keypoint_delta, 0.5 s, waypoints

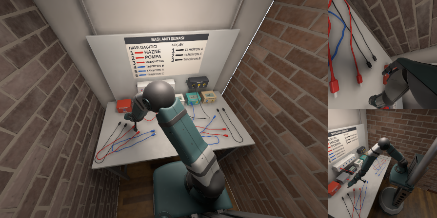R -242 720 491, 12 91 39, -95 -1 31, 46, tips 15 5 124, 15 88 125, 6 43 74. Base. Head -7 50. Camera 811, 0 77 64, 100 0 0

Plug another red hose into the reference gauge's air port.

R491533499495498508502498502t500500500i500500500m500500500 B500500500
